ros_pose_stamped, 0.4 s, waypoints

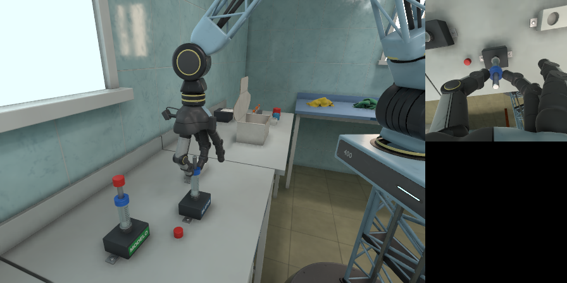R 630 -42 147, 0 0 -100, -58 -81 0, 24, tips 0 -25 174, 30 95 176, 0 22 177, -30 95 176. Camera 620 523 440, -6 -93 -36, -100 6 1
pose: {position: {x: 0.6300, y: -0.0419, z: 0.1475}, orientation: {x: 0.952, y: -0.307, z: -0.002, w: 0.001}}
gripper: {position: 0.0236}
thumb: {thumb_x: 0.0000, thumb_y: -0.0248, thumb_z: 0.1745}
index: {index_x: 0.0303, index_y: 0.0951, index_z: 0.1761}
middle: {middle_x: 0.0000, middle_y: 0.0220, middle_z: 0.1772}
ring: {ring_x: -0.0303, ring_y: 0.0952, ring_z: 0.1757}

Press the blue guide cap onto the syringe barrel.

pose: {position: {x: 0.6293, y: -0.0420, z: 0.1291}, orientation: {x: 0.952, y: -0.307, z: 0.000, w: 0.001}}
gripper: {position: 0.0089}
thumb: {thumb_x: 0.0000, thumb_y: 0.0142, thumb_z: 0.1535}
index: {index_x: 0.0303, index_y: 0.0956, index_z: 0.1757}
middle: {middle_x: 0.0000, middle_y: -0.0353, middle_z: 0.1373}
ring: {ring_x: -0.0303, ring_y: 0.0953, ring_z: 0.1756}
